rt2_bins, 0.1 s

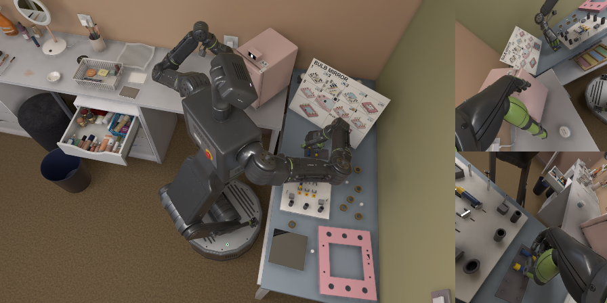R 461 -138 39, 9 -10 -99, -73 67 -13, 6, tips 18 32 107, 18 62 108, 6 44 74, -10 40 66, -22 39 59. L 261 344 308, -1 0 -100, -78 63 0, 96, tips 15 12 123, 21 -106 124, 4 -106 125, -13 -107 122, -28 -104 102. Base. Camera -333 -567 1441, 27 41 -87, 83 -56 0

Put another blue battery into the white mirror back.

0 128 129 127 128 128 128 239 128 128 128 128 128 128 128 128 128 128 128 128 128 128 128 128 128 128 128 128 128 0 128 128 128 128 128 128 128 128 128 128 128 128 128 128 128 128 128 128
